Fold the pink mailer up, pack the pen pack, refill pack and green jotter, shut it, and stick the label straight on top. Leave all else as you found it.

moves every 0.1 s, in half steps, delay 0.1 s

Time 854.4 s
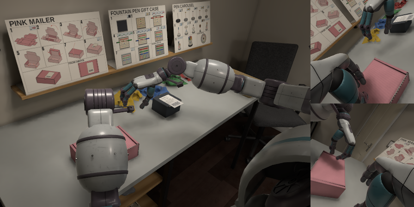C532 R494648489464593496410464476068t521514653i530603655m506603655e648619482 L466657437502600498526497404020t522461652i530422654m506420654e494664321

R599492537499550516500t500497500 L470498516504530499500
R587492532497544514500 L475500513502528498500
R581494531498542512500e593496466 L475498513502526500500
R583496534500542512500e587490467 L475498511502526500500
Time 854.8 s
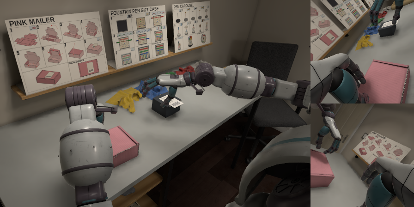C532 R518645499454588511413452515080t521508653i530608655m506608655e682614475 L459657441502600499500499400025t521465653i530419655m506419654e487658323

R583494534501544513500e580482468 L477498512502526500500
R587494534500546512500e576474469 L475498513502526498500
R590492537500548512500e571462474 L472496515502528498500
R596496540500552512500e563450480 L472500515502530500500
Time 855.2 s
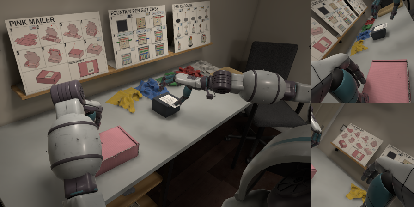C532 R537643507452584526428445542080t521508653i530608655m506608655e699608469 L454656444502600501479501402025t521465653i530419655m506419654e482652327

R603492546499556514500e557448479 L470498516502534500500
R591490541501550513500e542462482 L468494518502536500500
R550496523503528507500 L468496518502536500500
R514504509 L468502518502536500500
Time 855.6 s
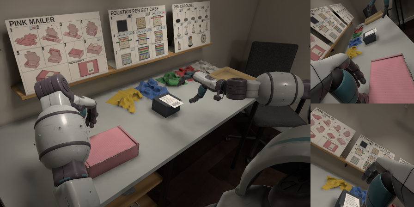C532 R556641515455579541451440563080t521508653i530608655m506608655e708599466 L448655447502600502458503409025t521465653i530419655m506419654e478645333

L465496519502536500500
L465498519502536500500
L468496518502534500500
R502500500 L474496515502530500500
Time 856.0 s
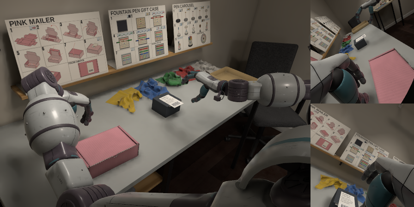C532 R557641516456579543454439564080t521508653i530608655m506608655e708599466 L440655451503600503432504427025t521465653i530419655m506419654e473631345

L486496507
hold
hold
hold
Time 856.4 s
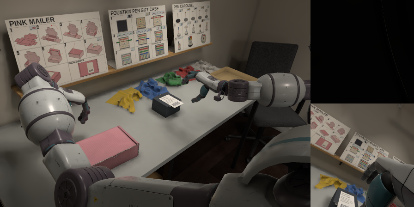C532 R557641517456579544454439565080t521508653i530608655m506608655e708599465 L437655453504600503425505434025t521465653i530419655m506419654e472628348

Ri500501500 L500500500500500500500
Rt500496500i499505500m500488497
Rt500489501i496513500m501467483
Rt500482500i494514500m502455461
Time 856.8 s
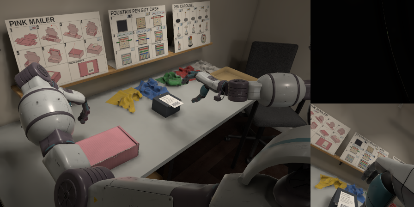C532 R557641516456579544454439564080t521507653i529610655m506605654e708599465 L437655452504600503425505434025t521465653i530419655m506419654e472628348

Rt500483498i494512498m502463448
Ri496508498m502480463
Rm501494483
Rm500498492
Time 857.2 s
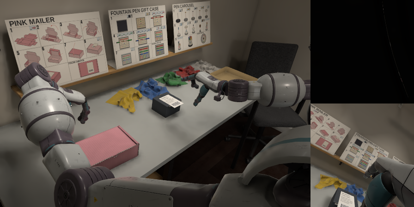C532 R557641516456579544454439564082t521488652i522624655m508556602e708599465 L437655452504600503425505434025t521465653i530419655m506419654e472628348

Rm500500494
hold
hold
hold
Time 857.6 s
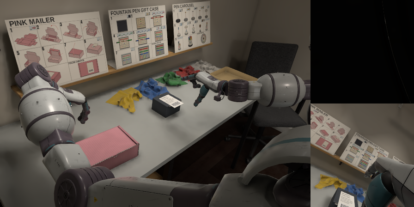C532 R557641516456579544454439564084t521486652i522627654m508555593e708599465 L437655452504600503425505434025t521465653i530419655m506419654e472628348

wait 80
R500512500503500505500t500508502i499497501 L495502487512500500500
R500524502507500508500t500512502i499493501 L491504474526500503500
R500532500510500510500t500514501i500490501 L489508465530500504500
R498528500510500510500t500512500i500491500 L488504467530500502500
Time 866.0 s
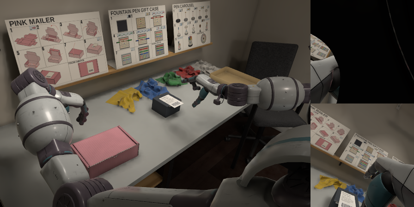C532 R557645517453576546456435562072t521496654i521620656m508555593e708602464 L436655450502599515425511435025t521465653i530419655m506419654e472633342

R500530502510500510500t500510500i500494499 L488506469530500502500
R500530502510500510500t500509500i500494499 L490508471528502502500
R500532502510500510500t500510500i500492500 L492506482516502501500
R500530502510502510500t500510500i500490500
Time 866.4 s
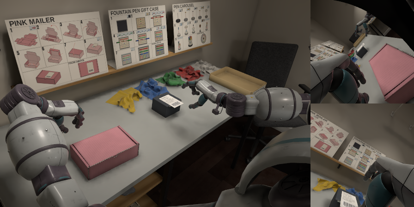C532 R557651517447567552462427557051t521510653i521609655m508555593e709614459 L434656444501593536424524440025t521465653i530419655m506419654e475644329

R500530502510500510500t500510500i500489500e497546477
R500532502510500510500t500509500i500490500 L502502500
R500530502510500510500t500509500i500490500
R500530502508500510500t500509500i501490500
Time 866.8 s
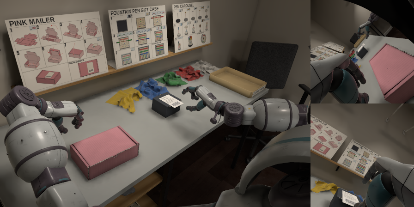C532 R557657518444560556467421552035t521520654i521597655m508555593e708621455 L434656444501593536424524440025t521465653i530419655m506419654e475644329

R498526502508500510500t500509500i501489500
R498526502509500508500t500509500i501489500
R497524505509500508500t500508500i500494500
R494522507507500508500t500504500i500495500
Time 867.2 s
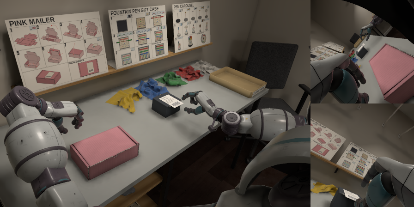C532 R556663519439552560473415546016t521533654i523584655m508554593e706635447 L434656444501593536424524440025t521465653i530419655m506419654e475644329

R494520507505500505500t500500499
R492516507503500505500t500504499i501493499m500500499
R492514507504500503500t500501500i500499500m501500500
R492510509t500502500i500497499m501500500
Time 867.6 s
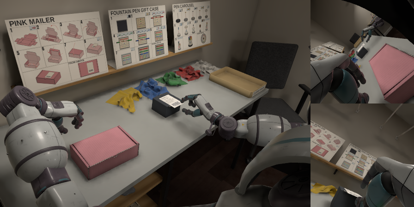C532 R555666520438548562476413544011t521535653i523579655m508554592e704640445 L434656444501593536424524440025t521465653i530419655m506419654e475644329

R492508509i500502500m500500501
R492506509500500502500
R492504509e489504504
R490504510
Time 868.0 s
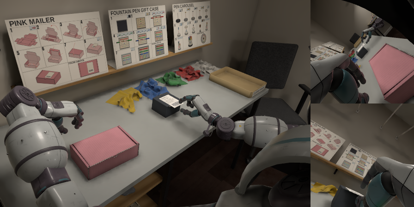C532 R553668522437547562477413543011t522536653i523580655m509554593e702643444 L434656444501593536424524440025t521465653i530419655m506419654e475644329

R490504510
R492506509
R492502509
R492502509
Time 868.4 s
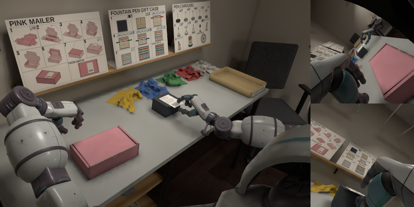C532 R551668525437547562477413543011t522536653i523580655m509555593e699644445 L434656444501593536424524440025t521465653i530419655m506419654e475643329

R492502507
R492502507
R492500509
R492498509
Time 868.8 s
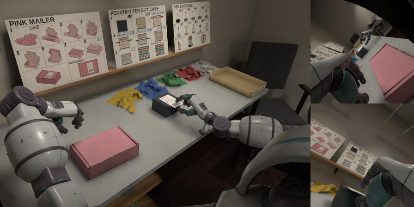C532 R549669526437547562477413543011t522536653i523580655m509555593e696645445 L434656444501593536424524440025t521465653i530419655m506419654e475643329

hold
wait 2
R500500500
Rt500501500i500499500
R498500502t500504500i500496500
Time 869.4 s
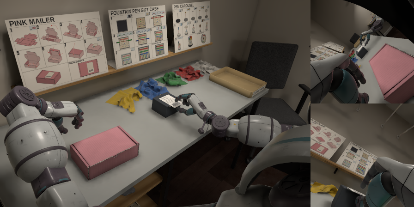C532 R549669527437547562477413543011t522536653i523580655m509555593e696646446 L434656444501593536424524440025t521465653i530419655m506419654e475643329

hold
R498500502t499504500i500496500
Rt500503500i501496500
Rt500503500i501496500
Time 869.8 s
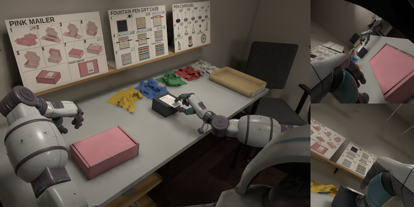C532 R548669527437547562477413543005t522540653i524576655m509554593e695646446 L434656444501593536424524440025t521465653i530419655m506419654e475643329

Rt500504500i500496500
Ri500496500
Rt500504500i500496500
Rt500504500i501495500
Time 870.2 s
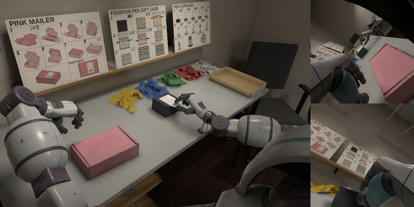C532 R548669527437547562477413543000t521544653i524571655m509554593e695646446 L434656444501593536424524440025t521465653i530419655m506419654e475643329

Rt500504500i501495500
Rt500504500
Rt500504500i500499500
Rt500503499i500496499
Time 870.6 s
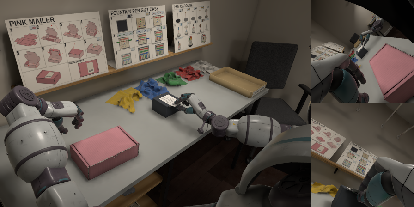C532 R548669527437547562477413543000t522548653i525568656m509554593e696646446 L434656444501593536424524440025t521465653i530419655m506419654e475643329

R500500502t501508497i502489496m500500497
Rt501513495i503483494m500499496
Rt501516494i503483493m500499496
Rm500500496
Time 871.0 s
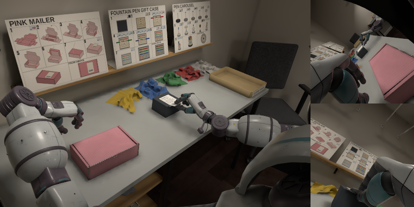C532 R548668527437547562477413543000t522549653i525566655m509554590e695646446 L434656444501593536424524440025t521465653i530419655m506419654e475643329

Rm500500496
Ri503483494m500500496
R502500498m500500496
R505486495m500500496
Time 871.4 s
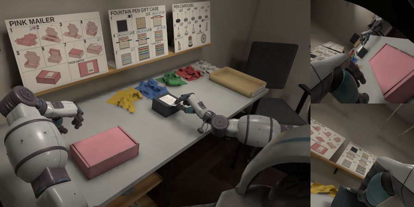C532 R548668527437547562477413543000t522550652i525566655m509554586e695646446 L434656444501593536424524440025t521465653i530419655m506419654e475643329

R508468491m500500496e518476512
R511448486502500500500e523468515
R511434488505500503500t501509497i501490496m500501497e522470511
R508428489507500508500t501505499i500494498e519472508
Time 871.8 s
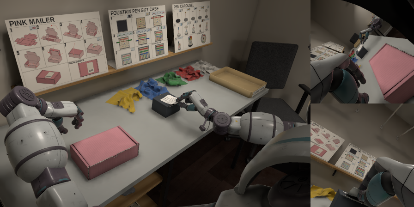C532 R550660525437546563477412542000t521550652i526565655m509554581e700640448 L434656444501593536424524440025t521465653i530419655m506419654e475644329

R505426487509500508500m500502498
R490432471509500508500i501493497
R471444455507500508500i501492497
R451466441505502505500t502508497i502491496e466538495
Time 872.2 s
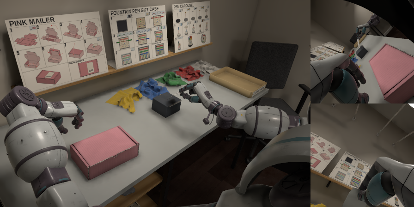C532 R549645520435539565482409537000t521550653i525565655m509556578e700639448 L434656444501593536424524440025t521465653i530419655m506419654e475643329

R439488432504502503500t502505498i501493498e451552490
R433500429504502503500e442562482
R433502429504502503500e439562477
R433504427e435560476
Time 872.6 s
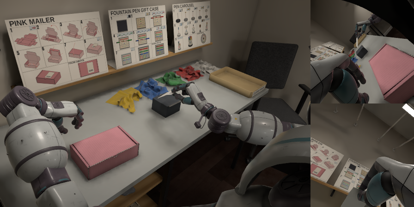C532 R538642508435536567485408535000t521549653i525565655m509556578e692648446 L434656444501593536424524440025t521465653i530419655m506419654e475644329

R433502427502500502500e434558474
R433502429504502503500e430556471
R433502429504502503500e429552469
R433502429502500502500e429548469
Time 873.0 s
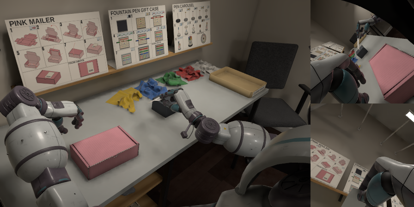C532 R521642490436534569487407533000t521549653i525565655m509556578e673664439 L434656444501593536424524440025t521465653i530419655m506419654e475643329

R435504429502500502500e427546467
R435502429502502502500e426542464
R433502427502502502500e424538462
R433502427e425534460
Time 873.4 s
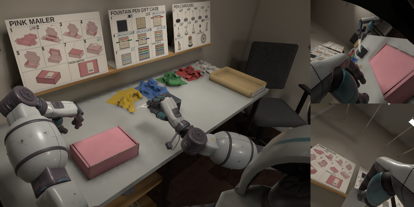C532 R507643475437532570489406533000t521549653i525565655m509556578e656673431 L434656444501593536424524440025t521465653i530419655m506419654e475643329

R433504429502500502500e425532458
R433502429502500502500e425528458
R435502429502502502500e425524458
R435502429e425520458
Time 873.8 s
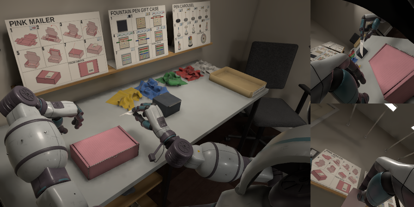C532 R492643459437530571491406532000t521549653i525565655m509556578e640680421 L434656444501593536424524440025t521465653i530419655m506419654e475644329

R433504429502502500500e425516456
R433502427504500501500e425512456
R439500432502500502500e431508459
R463502460
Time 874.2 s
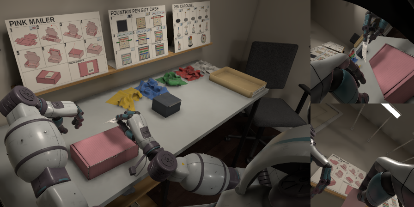C532 R478644443438528573492405530000t521549653i525565655m509556578e624683412 L434656444501593536424524440025t521465653i530419655m506419654e475644329

R486500487500500500500t503507498
Rt503509497i502492497
Ri501492497
R502500500
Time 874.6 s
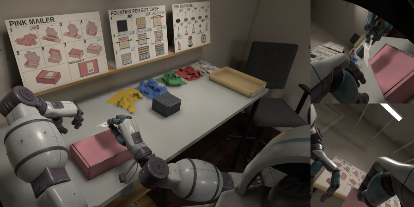C532 R474644440438528573492405530000t521549653i525565655m509556578e622683410 L434656444501593536424524440025t521465653i530419655m506419654e475644329

hold
R502508500500500502500
R506518499495498505500
R511528498492498509500
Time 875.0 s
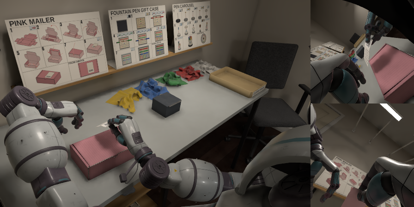C532 R475645440437528573493405531000t522549652i525565655m509556578e623683410 L434656444501593536424524440025t521465653i530419655m506419654e475644329

R513530499492498511500
R511530498492498509500
R509528498492498509500
R506522499494498507500
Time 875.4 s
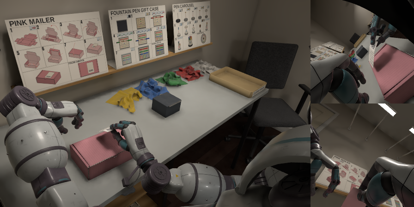C532 R477651439434528570499407537000t522549652i525565655m509556578e626684408 L434656444501593536424524440025t521465653i530419655m506419654e475644329

R504512499
hold
R500500500
hold
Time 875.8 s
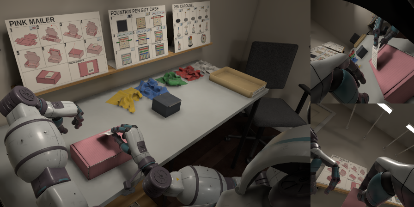C532 R478653439433527569501407538000t522549652i525565655m509556578e627684408 L434656444501593536424524440025t521465653i530419655m506419654e475644329

R496504499500502498500 L511500504496500499500
R490512498502504498500 L530498514490500500500
R492518498501504496500 L545496522484500499500
R498522498 L548496522482500498500
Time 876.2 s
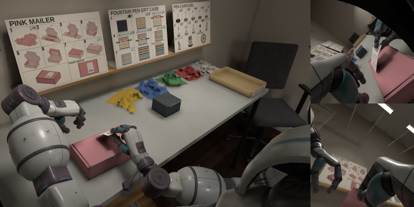C532 R476655439434527570501407537000t522549652i525565655m509556578e626685407 L438656446501595531424521438025t521465653i530419655m506419654e476643332

R506522493495500495500 L548496522482500498500
R508520489493500494500 L548496522482500498500
R508518489491500494500 L549496520482500498500
R508520491491498492500e511502494 L547498520484500497500
